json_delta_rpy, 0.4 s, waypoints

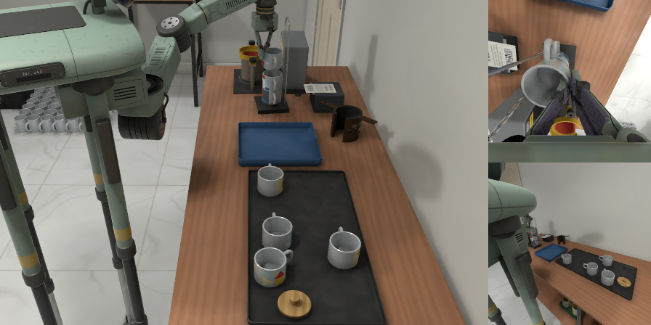R 761 313 1018, -1 0 -100, -97 25 1, 4. Base. Camera -27 -1161 1674, 36 74 -56, 90 -43 1

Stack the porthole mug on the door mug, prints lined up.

{"arm": {"position": {"x": 4.5, "y": 0.1, "z": -1.0}, "rotation": {"roll": 0.2, "pitch": -0.4, "yaw": -0.3}, "grip": 0.00}}
